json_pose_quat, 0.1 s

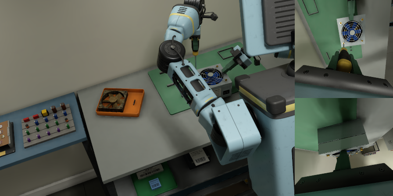R 554 22 113, 2 81 -59, -100 2 0, 0. L 610 145 268, 0 -1 -100, -92 39 0, 31. Base. Camera -572 575 1235, 69 -10 -71, -26 -96 -13
{"right": {"position": [0.554, 0.022, 0.113], "rotation": [0.322, -0.623, 0.639, 0.316], "gripper": 0.000}, "left": {"position": [0.610, 0.145, 0.268], "rotation": [0.002, 0.553, -0.833, 0.004], "gripper": 0.031}, "base": [0.000, 0.000, 0.000]}

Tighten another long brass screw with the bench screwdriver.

{"right": {"position": [0.553, 0.022, 0.105], "rotation": [0.316, -0.625, 0.642, 0.313]}, "left": {"position": [0.613, 0.144, 0.268], "rotation": [0.001, 0.735, -0.678, 0.004], "gripper": 0.000}}
